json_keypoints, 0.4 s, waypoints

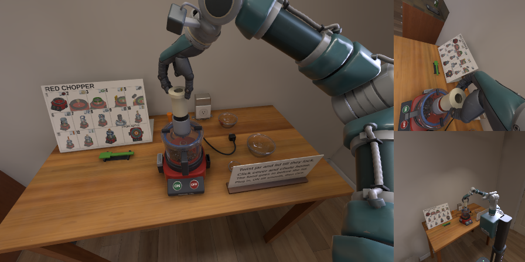R 518 -19 362, 1 1 -100, 68 74 1, 46, tips 15 15 124, 23 75 125, 7 76 125, -10 42 56, -22 41 51. Base. Camera 137 -16 556, 74 -11 -67, -15 -99 0
{"arm": {"points": [517.0, -19.7, 481.9, 496.1, -43.3, 361.6, 540.4, 5.1, 362.3], "thumb": [15.2, 14.6, 124.4], "index": [22.5, 74.6, 125.4], "middle": [6.7, 75.9, 125.4], "ring": [-10.0, 42.5, 56.2], "little": [-21.7, 41.5, 51.4]}, "base": [0.0, 0.0, 0.000]}

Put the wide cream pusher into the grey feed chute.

{"arm": {"points": [518.1, -20.1, 468.4, 502.0, -39.1, 348.3, 536.1, -1.7, 348.5], "thumb": [17.3, 44.6, 117.3], "index": [21.1, 58.6, 122.1], "middle": [6.4, 60.7, 121.2], "ring": [-10.5, 42.0, 56.6], "little": [-21.0, 40.6, 52.1]}, "base": [0.0, -0.1, 0.000]}
